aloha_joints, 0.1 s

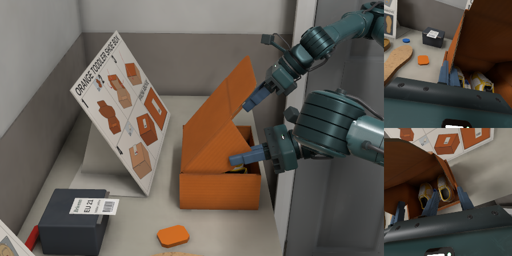R joints 123 79 -115 137 -117 66 72, 444 -278 169, 69 6 -72, -8 -99 -15, 44. L joints 104 -13 -116 103 -144 102 -51, 471 -85 128, 96 10 -28, 11 -99 1, 1. Torso joints 340. Base. Camera 476 757 655, 9 -87 -48, -99 -11 0
[1.816, -0.219, -2.030, 1.796, -2.512, 1.786, -0.893, 0.01, 2.149, 1.374, -2.002, 2.386, -2.036, 1.146, 1.264, 0.40, 0.340, 0.000, 0.000, 0.000]

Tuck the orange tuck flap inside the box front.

[1.816, -0.211, -2.020, 1.796, -2.498, 1.776, -0.901, 0.00, 2.297, 1.342, -1.891, 2.322, -1.657, 1.329, 1.342, 0.56, 0.340, 0.000, 0.000, 0.000]
